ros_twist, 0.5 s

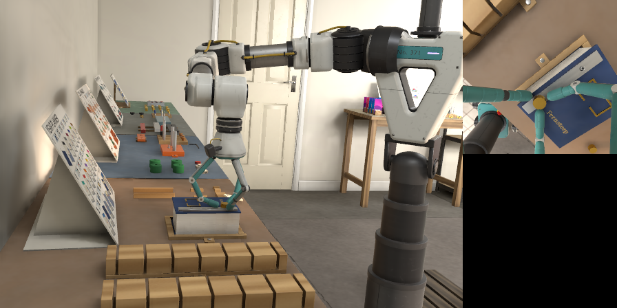R 469 -303 849, 0 0 -100, -41 -91 0, 26, tips 0 -20 168, 17 10 168, -17 9 168. Base. Camera 1400 330 1222, -82 -54 -19, -56 82 6

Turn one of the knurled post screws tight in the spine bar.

twist: {linear: {x: -0.002, y: 0.001, z: 0.001}, angular: {x: 0.00, y: 0.00, z: 2.09}}
gripper: {position: 0.026}
thumb: {thumb_x: 0.000, thumb_y: 0.000, thumb_z: 0.000}
index: {index_x: 0.000, index_y: 0.000, index_z: 0.000}
middle: {middle_x: 0.000, middle_y: 0.000, middle_z: 0.000}
cmd_vel: {linear: {x: 0.000, y: 0.000}, angular: {z: 0.000}}
